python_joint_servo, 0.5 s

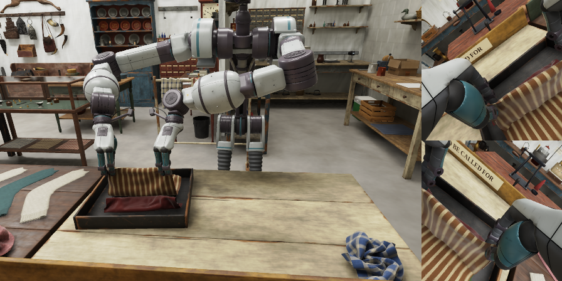R joints 41 78 -43 108 63 -42 18, 623 -467 933, 2 0 -100, 97 24 2, 0, tips 22 50 152, 30 69 154, 6 65 153. L joints 98 1 -106 96 43 -81 103, 608 -262 936, 2 0 -100, -100 4 -2, 0, tips 22 -51 152, 29 -69 154, 6 -66 153. Torso joints 533. Base. Camera 1499 11 1402, -93 -11 -36, -11 99 -2
right.servo_j([0.719, 1.369, -0.746, 1.889, 1.105, -0.732, 0.320])
right.gripper.move(0.000)
right.move_thumb(0.022, 0.050, 0.152)
right.move_index(0.030, 0.069, 0.154)
right.move_middle(0.006, 0.065, 0.153)
left.servo_j([1.705, 0.026, -1.849, 1.683, 0.744, -1.419, 1.802])
left.gripper.move(0.000)
left.move_thumb(0.022, -0.051, 0.152)
left.move_index(0.029, -0.069, 0.154)
left.move_middle(0.006, -0.066, 0.153)
torso.move(0.533)
base.move(0.000, 0.000, 0.000)

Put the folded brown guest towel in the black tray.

right.servo_j([0.657, 1.411, -0.754, 1.919, 1.045, -0.632, 0.383])
right.move_thumb(0.024, 0.068, 0.144)
right.move_index(0.029, 0.053, 0.148)
right.move_middle(0.006, 0.062, 0.151)
left.servo_j([1.683, 0.016, -1.866, 1.703, 0.705, -1.441, 1.836])
left.move_thumb(0.024, -0.069, 0.144)
left.move_index(0.029, -0.054, 0.148)
left.move_middle(0.006, -0.064, 0.151)
